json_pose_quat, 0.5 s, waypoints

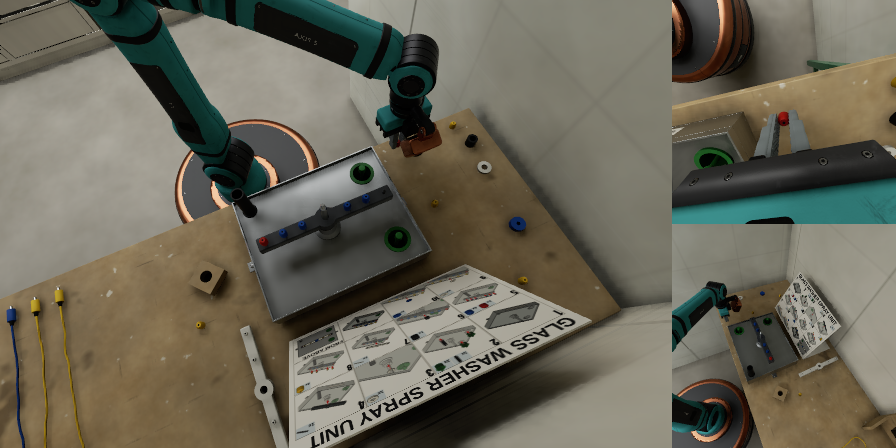R 310 469 45, 0 0 -100, -12 99 0, 15. Camera 725 220 712, -36 6 -93, 29 95 -6
{"arm": {"position": [0.310, 0.469, 0.045], "rotation": [0.000, 0.058, -0.998, 0.001], "gripper": 0.015}}

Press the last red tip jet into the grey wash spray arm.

{"arm": {"position": [0.325, 0.460, 0.060], "gripper": 0.000}}
